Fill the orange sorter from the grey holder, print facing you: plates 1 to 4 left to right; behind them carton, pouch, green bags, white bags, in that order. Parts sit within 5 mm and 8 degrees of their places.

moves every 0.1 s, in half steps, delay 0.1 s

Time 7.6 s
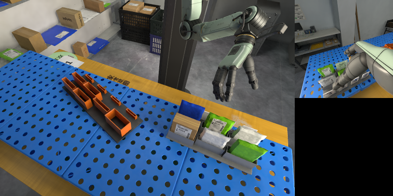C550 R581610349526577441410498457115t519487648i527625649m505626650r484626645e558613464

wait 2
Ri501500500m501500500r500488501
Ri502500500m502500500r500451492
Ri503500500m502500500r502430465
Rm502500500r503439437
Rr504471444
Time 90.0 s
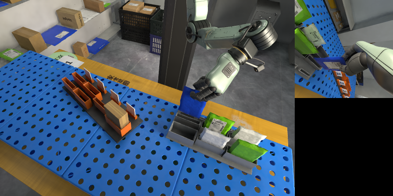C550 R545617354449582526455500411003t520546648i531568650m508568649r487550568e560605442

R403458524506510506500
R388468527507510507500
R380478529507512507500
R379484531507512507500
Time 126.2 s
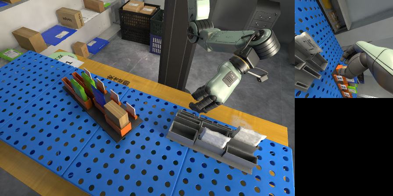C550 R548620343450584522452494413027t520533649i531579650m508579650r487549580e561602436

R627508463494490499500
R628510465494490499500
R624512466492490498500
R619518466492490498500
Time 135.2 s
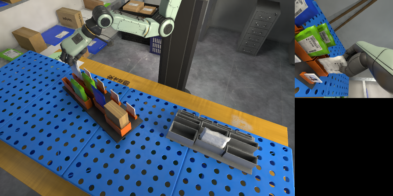C550 R409630417452584526439489422008t520542648i531570649m508569649r487551568e520612471

R500508500
R500510500t501523492
R501510502
R501506502
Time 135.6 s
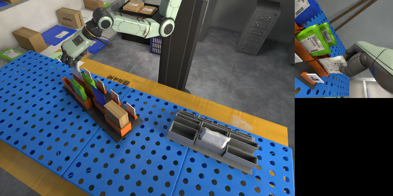C550 R409633417452584526439489422008t520542648i531570649m508569649r487551568e521612471

hold
hold
R502506499
R502512499
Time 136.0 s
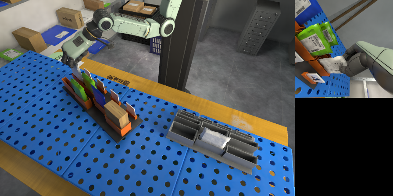C550 R409633417452584526439489422008t520542648i531569649m508569649r487551568e521612472

R500526500502500499500
R500538500
R500542500
R500536500
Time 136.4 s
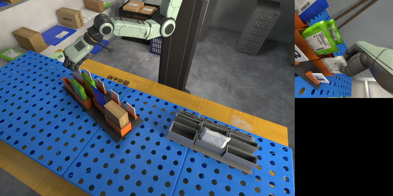C550 R409640417453584527438490422008t520542648i531569649m508569649r487551568e522612472

R500522500
R500510500t501518494i498492497m500491495
Rt500506498i499497499m500497498
Rt500499500i500501500m499500500
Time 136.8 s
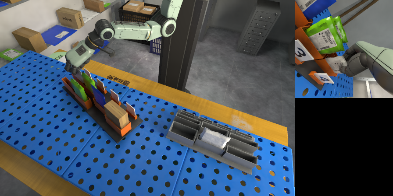C550 R409644417453584527438490422009t520541648i530569649m508569649r487551568e523613473

Rm499500500
Ri500501500m500501500
Rt500499500i500501500
Rt500498500i500503500m500503500
Rt500494500i500507500m500508500r500499503
